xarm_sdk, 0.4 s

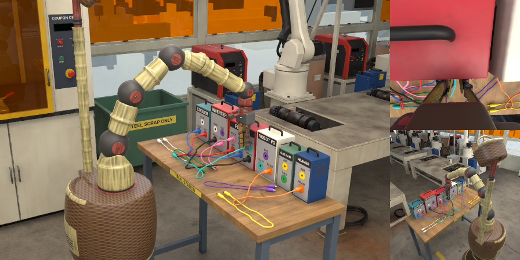R 678 -57 129, 4 0 -100, 0 -100 0, 16. Base. Camera -619 -1742 958, 49 81 -34, 86 -51 1
arm.set_servo_cartesian([678.4, -57.4, 128.6, 179.9, -2.2, 0.3])
arm.set_gripper_position(100)
base.move(0.0, 0.0, 0.0)

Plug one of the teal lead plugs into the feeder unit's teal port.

arm.set_servo_cartesian([673.8, -57.8, 126.8, 180.0, -2.7, 0.2])
arm.set_gripper_position(185)
base.move(0.4, 0.0, 0.0)
